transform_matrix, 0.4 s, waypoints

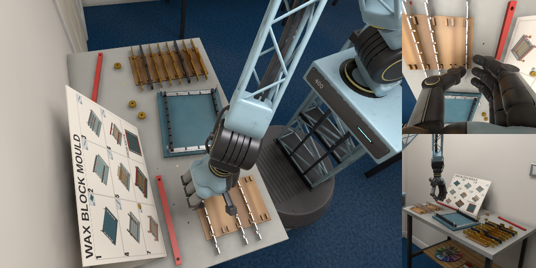R 645 72 891, 9 -3 -100, 98 -19 9, 11, tips 0 -18 176, 30 16 178, 0 16 178, -30 16 178. Camera 836 243 1610, -32 -40 -86, -88 46 11
matrix: 0.187 0.978 0.089 0.645 0.982 -0.185 -0.030 0.072 -0.013 0.093 -0.996 0.891; gripper: 0.011; thumb: 0.000 -0.018 0.176; index: 0.030 0.016 0.178; middle: 0.000 0.016 0.178; ring: -0.030 0.016 0.178

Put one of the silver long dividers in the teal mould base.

matrix: 0.170 0.981 0.091 0.648 0.985 -0.168 -0.026 0.106 -0.010 0.094 -0.996 0.868; thumb: 0.000 -0.018 0.175; middle: 0.000 0.016 0.177
